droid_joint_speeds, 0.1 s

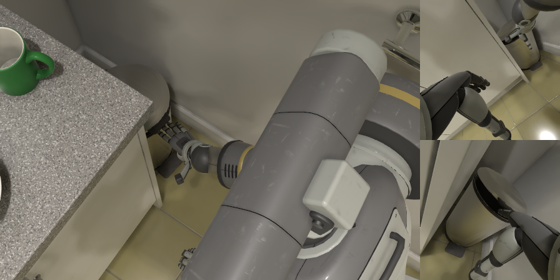R joints 40 2 -12 57 -37 -28 59, 607 -181 354, 2 -1 -100, 95 -31 3, 81, tips 13 -11 103, 22 119 83, 4 129 85, -15 122 82, -32 104 71. L joints -10 -5 -21 116 -38 -35 28, 361 50 510, 0 0 -100, -100 0 0, 81, tips 13 10 103, 18 -89 104, 3 -89 105, -11 -90 102, -24 -88 86. Torso joints 87. Camera 328 168 1667, 16 -31 -94, -83 -55 4

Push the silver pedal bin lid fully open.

[-0.11, 0.57, -0.67, 0.92, 0.66, -0.58, 0.11, 0.00, 0.000, 0.000, 0.000, 0.000, 0.000, 0.000, 0.000, 0.010, -0.015, 0.000, 0.000, 0.000, 0.000, 0.000, 0.000, 0.00, 0.00, 0.00, -0.01, 0.00, 0.00, 0.00, 0.00, 0.000, 0.000, 0.000, 0.000, 0.000, 0.000, 0.000, 0.000, 0.000, 0.000, 0.000, 0.000, 0.000, 0.000, 0.000, 0.000]
